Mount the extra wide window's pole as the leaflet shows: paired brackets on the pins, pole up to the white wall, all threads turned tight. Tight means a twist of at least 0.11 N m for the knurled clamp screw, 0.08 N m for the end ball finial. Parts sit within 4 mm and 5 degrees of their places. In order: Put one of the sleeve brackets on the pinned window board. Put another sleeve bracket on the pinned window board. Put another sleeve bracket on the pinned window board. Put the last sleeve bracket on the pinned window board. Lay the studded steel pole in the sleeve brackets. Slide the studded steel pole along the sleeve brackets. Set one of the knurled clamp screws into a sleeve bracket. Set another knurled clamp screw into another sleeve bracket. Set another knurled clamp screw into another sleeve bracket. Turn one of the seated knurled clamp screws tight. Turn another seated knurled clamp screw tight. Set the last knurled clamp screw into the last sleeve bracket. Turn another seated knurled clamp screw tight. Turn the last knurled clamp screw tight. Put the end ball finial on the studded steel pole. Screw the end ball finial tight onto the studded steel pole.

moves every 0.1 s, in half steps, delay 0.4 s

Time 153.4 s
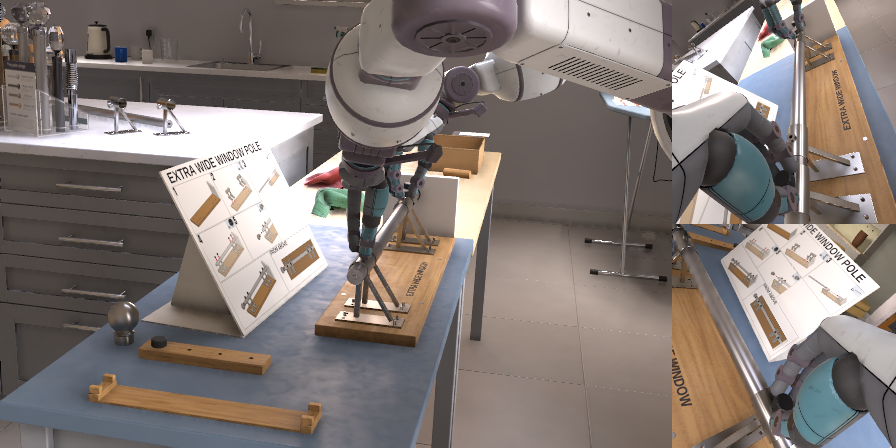C515 R540597694495600497408494462014t520541653i534575654m509575654e672512728 L514595587499600507510508401014t521460653i534426654m509425654e527495455

R500502498500542500500 L498502502500570500500
R500502500500548500500 L496502503500580500500e469542551
R500502498502558500500 L496502503500594500500
R498502498502568500500 L497502505500604498500e455522603
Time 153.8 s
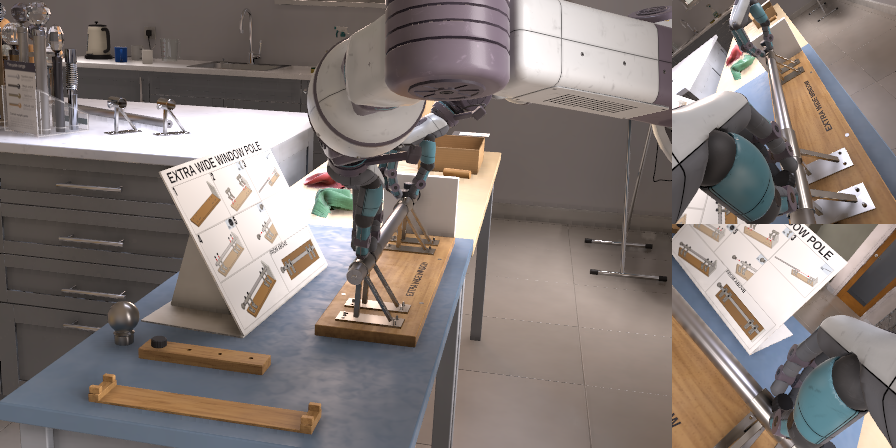C515 R540597694494600498401494489014t521541653i534576654m509575654e674513728 L513595587500600507484507402014t521460653i534426654m509425654e525507453

R498502498502580500500e439496500 L499502504498610498500
R498500498502588500500 L499500504496612501500e460502628
R496500499502598500500 L501500506496612503500e468496629
R496500499502606500500 L501502506496612503500e476486627
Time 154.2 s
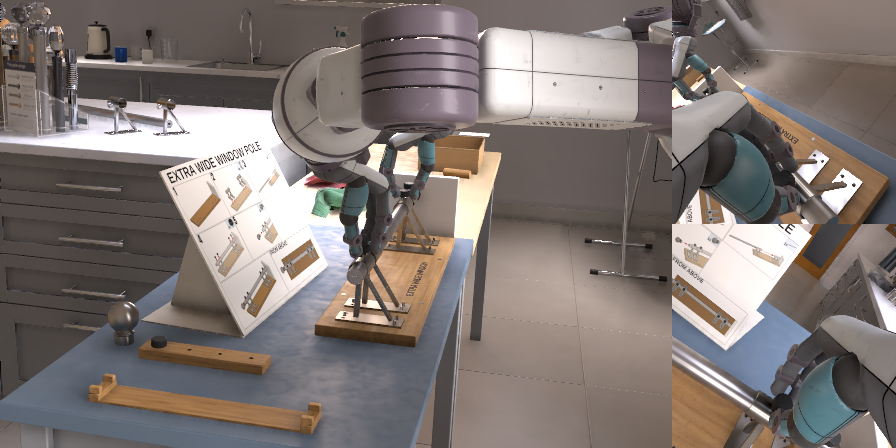C515 R540597694494600500403494523014t521541653i534576654m509575654e672513728 L513595587503600507434507425014t521460653i534426654m509425654e519516462

R498502498502610498500 L501502504496612501500e483476622
R498502498501612496500e360494464 L500502502496612503500e489474612
R498500498503612495500e368498459 L503502504496612503500
R498500498503608495500e381492456 L503500504497610505500e502462581
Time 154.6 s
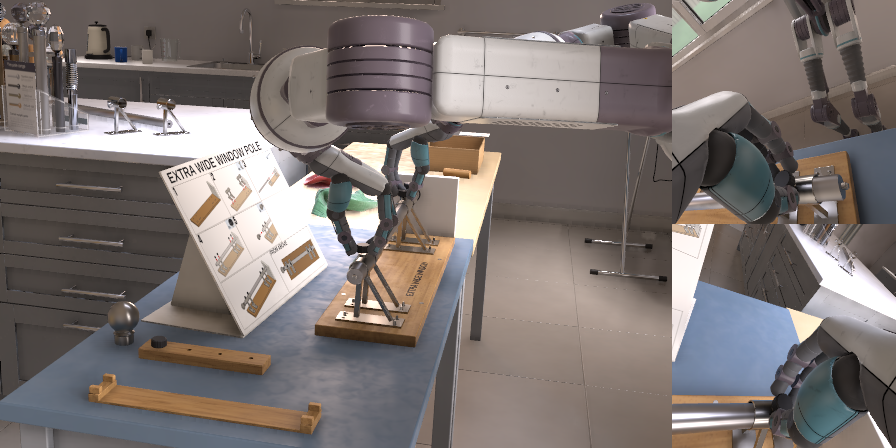C515 R540597694495600503427494568014t521541653i534576654m509575654e657511726 L513595587507600504402507484014t521460653i534426654m509425654e511518486

R498502498501596496500e402482458 L502500502497596505500e506448564
R498500500501578496500e423468460 L504500501497578505500e507452546
R500500500501546496500 L504500499496546503500
hold
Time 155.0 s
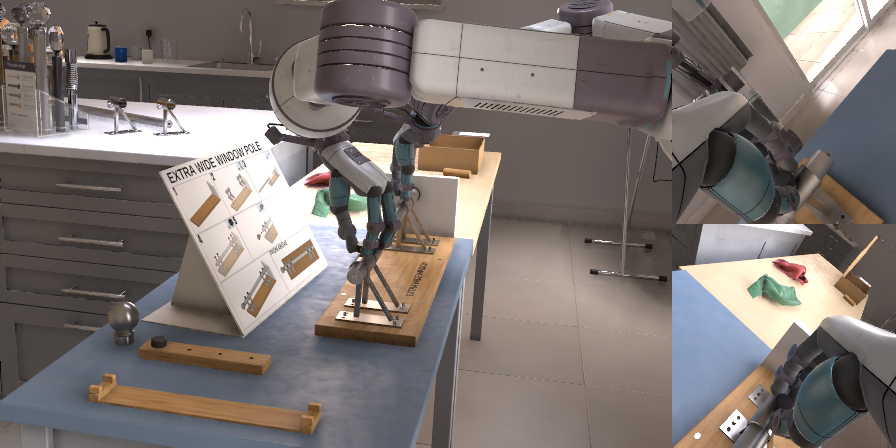C515 R540597694499600505506495600014t521541653i534575654m509574654e632510720 L513595588506600498425506566014t522460653i534426654m509425654e509514506

R500500500 L498502500498504502500
Rt503509497i499497499m500496498
L500502500t498488497
Rt502507498m500497499 Lt498491498i499504499m500504498
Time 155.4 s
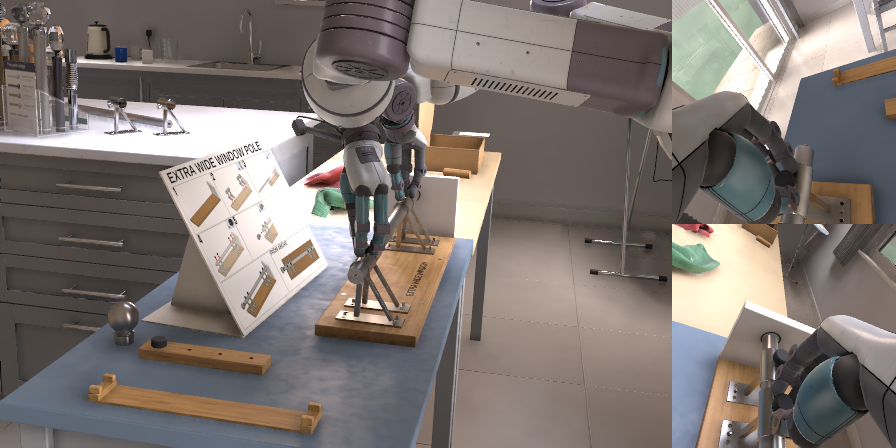C515 R539597694503600505556494583014t521541653i534576654m509575654e617506713 L514595588503600495470506595014t522460653i534426654m509425654e509507515

Rt500503500i500499500m500499500 Lt499497499i500501499m500501499
Rt499500500i501500500m499500500 Lt500501500i500499500m500499500
R500500500500502500500m500501500
R500500500500496500500t500499500i500501500 L500502500500496502500t500501500i500499500m500499500
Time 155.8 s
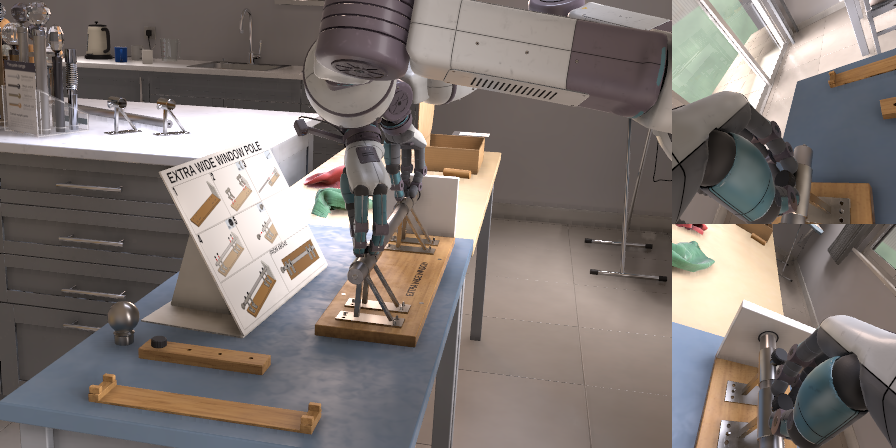C515 R539597694505600505557493582014t521540653i534576654m509575654e616506713 L513595588503600494472506596014t522460653i534426654m509425654e509507516

R502500500500472500500m500501500e515484505 L498500500500472502500t500501500m500499500
R502500500500444500500t500497500i499503500m500503500 L498500498498442502500t500503500i500497500m500497500
R502500502500416500500t500495500i500504500m500505500e562476525 L497500496498414502500t500503500i500497500m500497500e497514466
R504502499500398500500i500503500m500504500 L497502496500398500500i499497500
R506500501498392500500i500501500m500503500e610486540 L497498496502390500500i500497500m500498500e499516425
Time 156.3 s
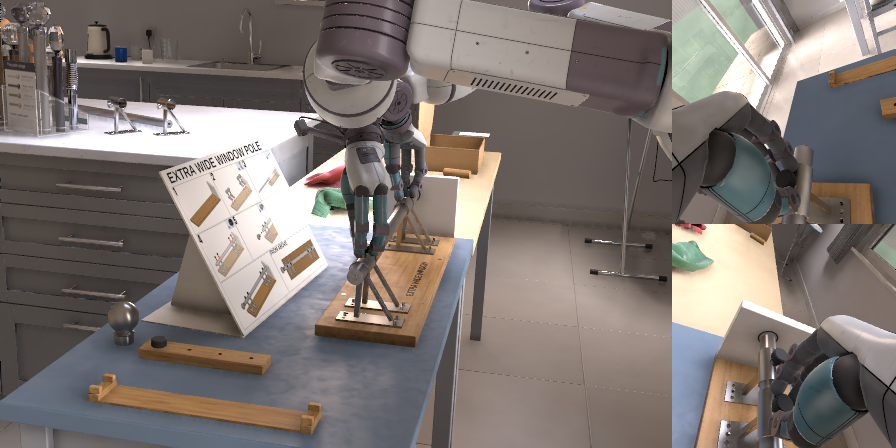C515 R539597694505600505556493582017t521539653i534577654m509576655e616506713 L514595588503600495471506595018t522462653i534424654m509424654e509507516

R506500499498390502500i500499500 L497498496502388500500t500501500m500498500
R504500501498390502500e636506537 L497498496502388500500i500499500e510508396
R504500501498392502500i500501500 L499500494502388498500e517504387
R502498500498398502500t500501500e638552530 L499498494502390500500i499499500
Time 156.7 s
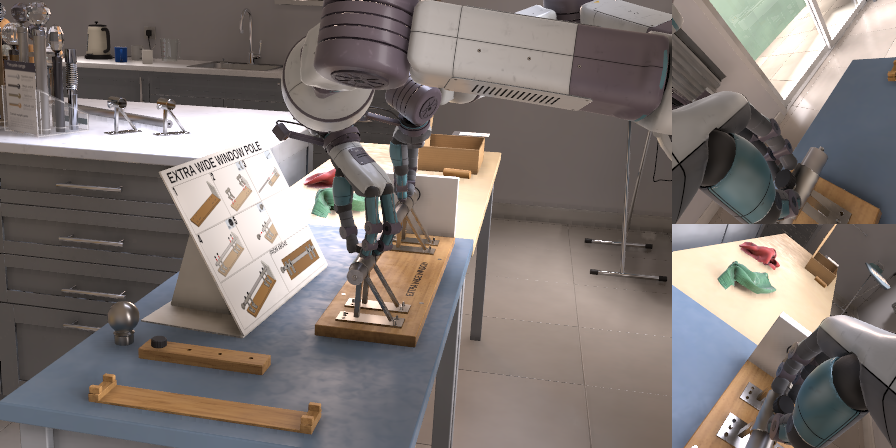C515 R539597694503600506516493598024t521535653i534580654m509580655e627502717 L513596588504600495432506573023t522464653i534421654m509421654e509510509

R504498499498406502500e625570522 L499500494502390500500e534496371
R505500505496416503500 L499500496502390500500
R501498506496424503500 L500498498504392501500e543480388
R498502502496434503500 L501500496504400501500
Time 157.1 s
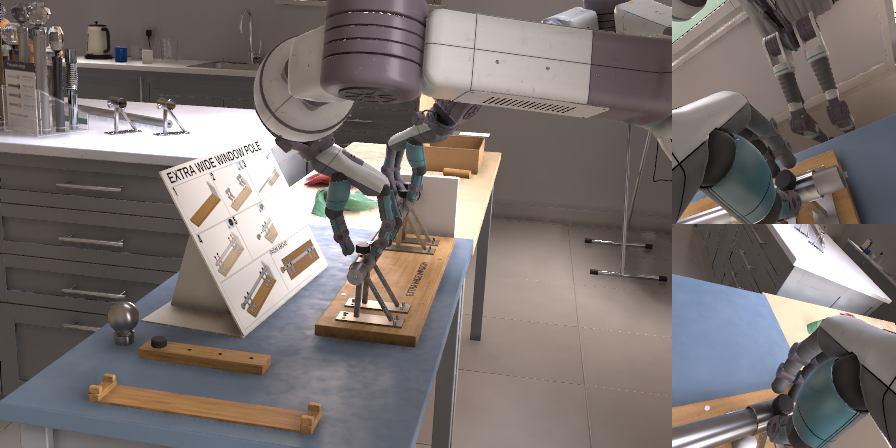C515 R540597694498600505436495576027t521534653i534580654m509581655e652502724 L513595588506600500400506494026t522465653i534419654m509419654e511511489

R498500502496442503500e527514501 L504498497504410501500e539456431
R499498504496450503500 L504498497502424502500e532464447
R499500504498456500500 L504498501502436502500
R498500502498460500500 L502500502502448502500e518454486
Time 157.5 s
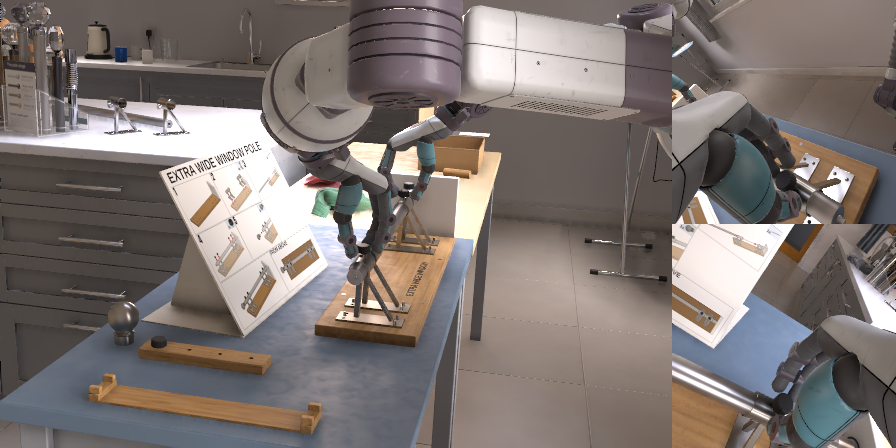C515 R540597694496600502403495525026t521534653i534581654m509582655e671511727 L513596587504600504433506426027t522465653i533418654m509419654e518509466

R498502500498462500500 L502500500502456502500e513460495
R498500502498462500500 L502500500502466502500e510486488
R498498502500460500500 L502498500502472502500e506508489
R500500500500454500500 L502502500500474500500e503524483
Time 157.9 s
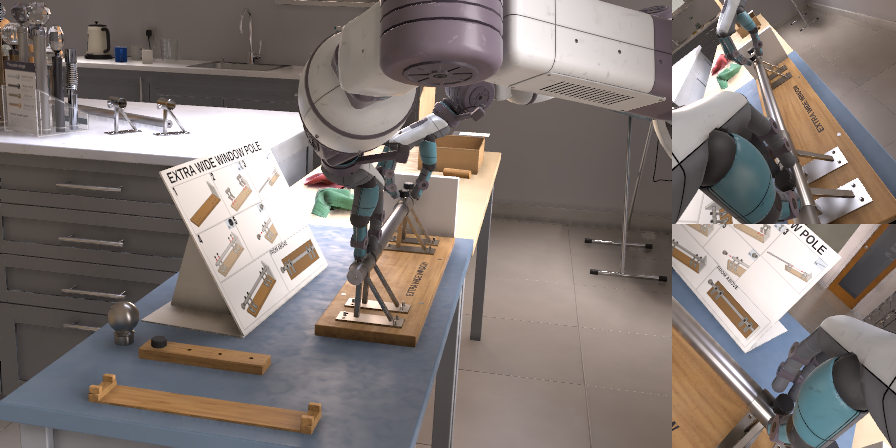C515 R540597694494600499401494488026t521534653i534581654m509582655e674512728 L513595587501600506484506402027t522466653i533418654m509419654e525501456

R498502500500448500500 L502502500498472500500e501538484
R498502502500440498500 L502500502500464500500e501558475
R498500502498430498500 L502500500500454502500
R496498501498418500500 L500500500500442502500
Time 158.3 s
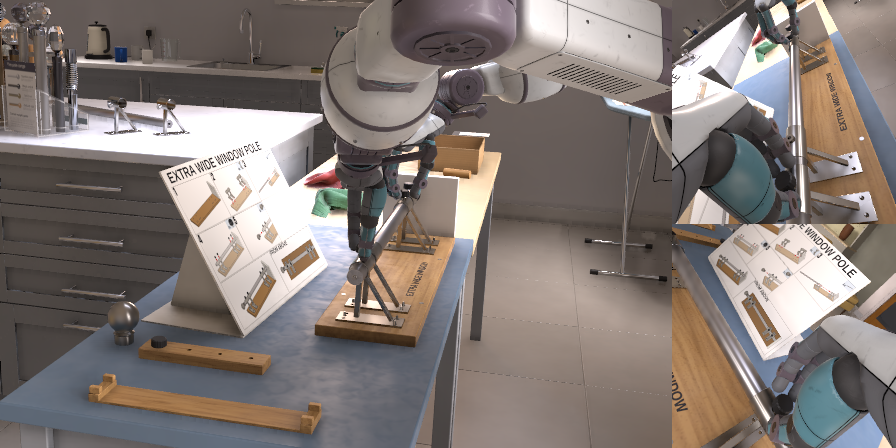C515 R540597694494600497408494462026t521534653i534581654m509582655e672514728 L514595587499600508510508401027t522465653i533418654m509419654e527497454

R496502501500410500500e409518491 L500500500500434502500
R496502501500402498500 L501500504500426500500
R496500501502394498500e373506476 L501500504500418500500
R496504501501390496500 L501502504500408500500
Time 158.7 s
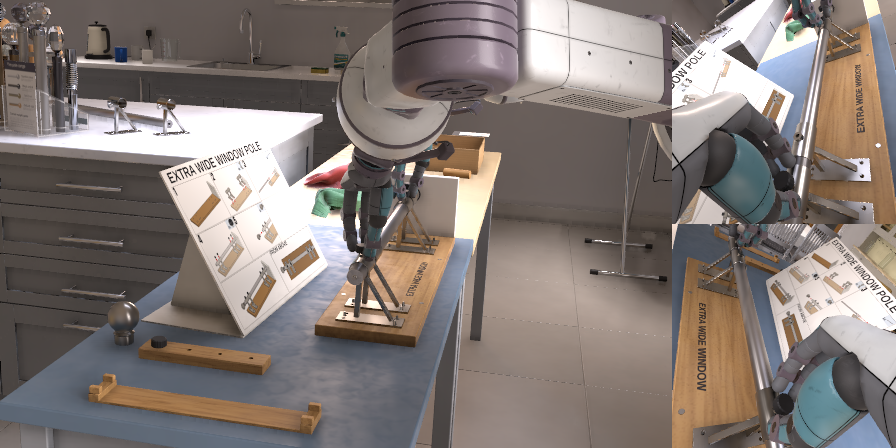C515 R540597695496600495427494432026t521534653i534581654m509582655e665518728 L514595587498600507530507405027t522465653i533418654m509419654e527506450

R496502501502390498500e370496462 L503500504498400502500e448506618
R498504500504390497500e379484456 L503502504496396503500e444502641
R496498501504392497500e392478456 L503500506496394501500e454490652
R498500498506392497500e410480457 L503502504496392499500e463484654
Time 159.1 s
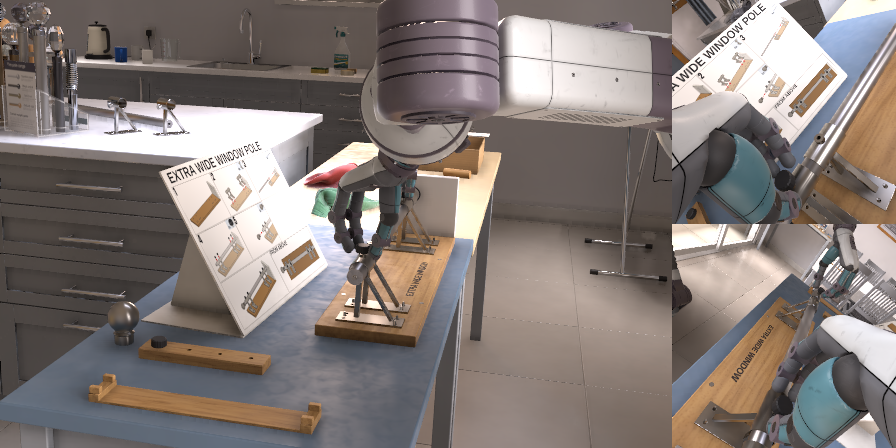C515 R540596695498600492484492402026t521535653i534581654m509582655e645522725 L514595587496600505571507430027t522465653i533418654m509419654e523513456

R500500498506392497500t500501500m501499500 L503500504494392499500e477450653
R500498498506402499500t500505500i500497501m501495500e448478472 L502500502494402501500t500496500i500503500m500504500e493420642
R500498500504418499500m500495500e460460475 L500496502494418501500e507410617
R500498502504448499500t500505500i500496500m500494500 L500496502494448499500i500503500m500504500e509438576
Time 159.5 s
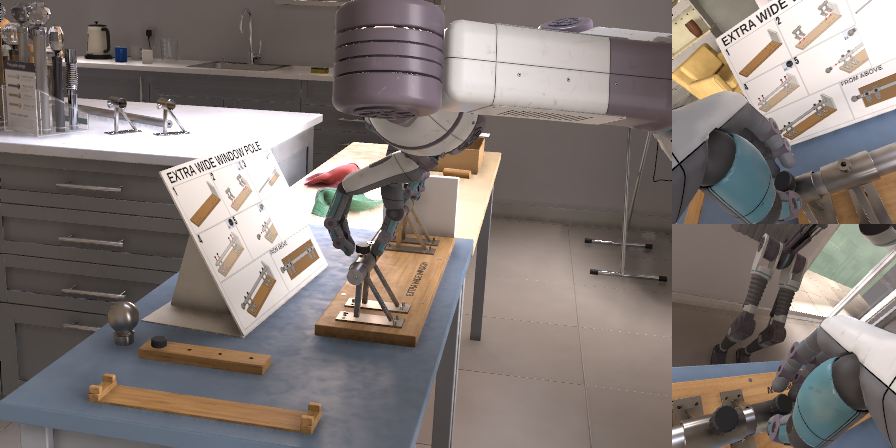C515 R539597695502600492557492419026t521535653i534581654m509582655e622520717 L514595587494600503600507493027t522465653i533418654m509419654e513514480

Rt500505500i500493500m500494500 L502498500496478499500t499497500i500504500m500504500
Rt500499500m500494500 Lt499497500m501500500
R500500500i500494500m500500499 Li500504500m500499500
R500500500502500500500t500506498i499498498m499497498 Lt500499500i500499500m500501500
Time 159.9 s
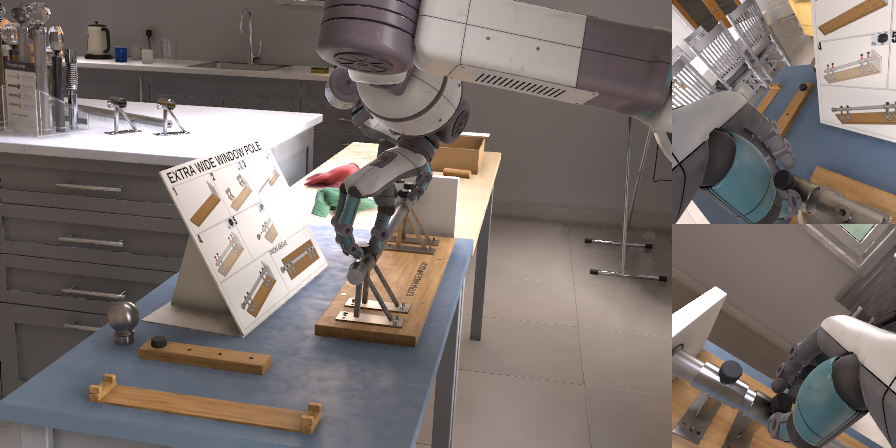C515 R539597694507600496598493482020t521538653i534580655m509578655e611515711 L514596588494600498575506565022t522463653i533420654m509421654e510502506

Rt501514497i499497498m499495498 Lt500494498i500502499m500504499
Rt501515496i499497498m500495498 Lt501491497i499504498m500506498
Rt501512497
R500500500500502500500m500495498
